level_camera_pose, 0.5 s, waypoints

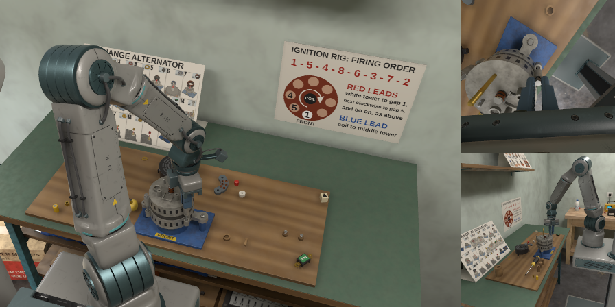R -73 923 839, -2 100 0, 36 0 -93, 9. Base. Camera 1087, 3 67 74, 100 -4 0
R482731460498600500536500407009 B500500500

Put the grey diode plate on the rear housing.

R482727460499600501536501407024
